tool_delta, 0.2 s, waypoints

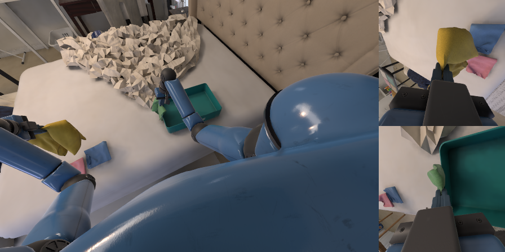R -178 634 505, -34 94 0, 86 32 40, 3. L -658 499 250, -27 87 42, 35 49 -80, 8. Base. Camera 809, 0 88 47, 100 0 0

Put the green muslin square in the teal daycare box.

R498517506503497501497 L500500500500500500496 B500500500
